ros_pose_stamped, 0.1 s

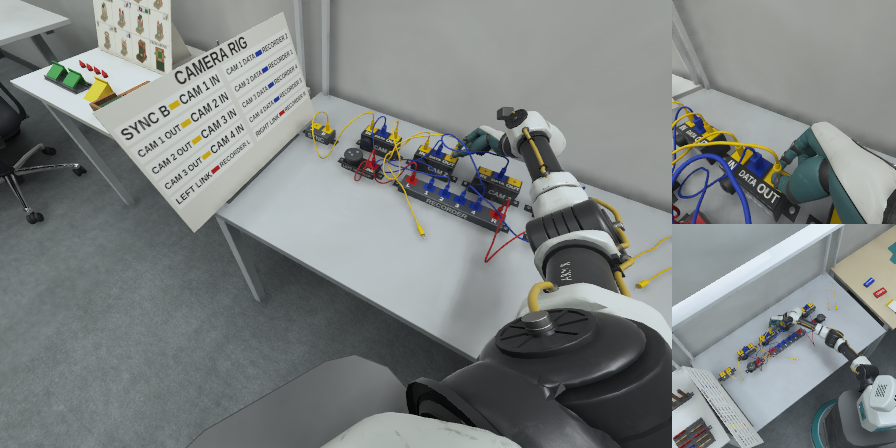R 504 -680 865, 44 44 -78, 72 -69 2, 0, tips 17 37 124, 16 58 126, 7 45 63, -10 43 56, -22 42 51. Base. Head -29 50. Camera 87 -42 1402, 52 -31 -80, -48 -88 3
pose: {position: {x: 0.5036, y: -0.6797, z: 0.8653}, orientation: {x: -0.866, y: -0.373, z: -0.309, w: 0.124}}
gripper: {position: 0.0000}
thumb: {thumb_x: 0.0167, thumb_y: 0.0372, thumb_z: 0.1241}
index: {index_x: 0.0160, index_y: 0.0576, index_z: 0.1262}
middle: {middle_x: 0.0068, middle_y: 0.0451, middle_z: 0.0629}
ring: {ring_x: -0.0101, ring_y: 0.0426, ring_z: 0.0559}
little: {little_x: -0.0217, little_y: 0.0416, little_z: 0.0508}
base: {forward: 0.0000, left: 0.0000, turn_left: 0.000}
head: {pan: -0.499, tilt: 0.867}

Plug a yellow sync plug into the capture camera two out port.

pose: {position: {x: 0.5034, y: -0.6789, z: 0.8622}, orientation: {x: -0.867, y: -0.373, z: -0.306, w: 0.126}}
gripper: {position: 0.0005}
thumb: {thumb_x: 0.0157, thumb_y: 0.0442, thumb_z: 0.1221}
index: {index_x: 0.0170, index_y: 0.0496, index_z: 0.1242}
middle: {middle_x: 0.0067, middle_y: 0.0451, middle_z: 0.0627}
ring: {ring_x: -0.0102, ring_y: 0.0428, ring_z: 0.0555}
little: {little_x: -0.0210, little_y: 0.0408, little_z: 0.0516}
base: {forward: 0.0000, left: 0.0001, turn_left: 0.001}
